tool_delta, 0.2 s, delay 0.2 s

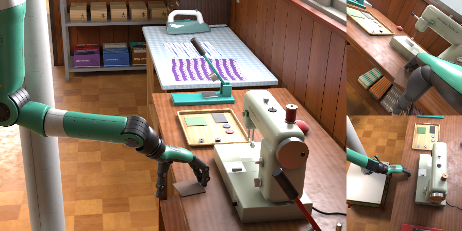R 30 850 1415, 11 99 5, 92 -12 38, 119, tips 21 -12 152, 30 128 154, 6 129 155. Camera 863, 0 40 92, 100 -1 0

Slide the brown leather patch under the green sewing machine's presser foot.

R501505499500500499471t500518501i500483501m500486500
